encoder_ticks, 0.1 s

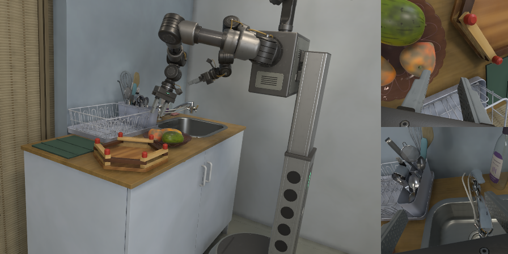R joints 114 3 -134 130 -72 -63 35, 566 -116 1141, 87 15 -47, 17 -99 1, 110. L joints 101 24 -124 103 -75 -10 142, 538 291 1012, 16 32 -93, 42 83 36, 40. Torso joints 861. Base. Camera -288 1507 1311, 45 -86 -24, -87 -48 9
3347,2078,518,3526,1225,1336,2442,110,3201,2316,634,3224,1193,1938,3659,40,861,0,0,2048

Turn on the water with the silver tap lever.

3319,2168,562,3496,1323,1346,2244,70,3177,2289,634,3206,1199,1928,3669,80,860,0,0,2048
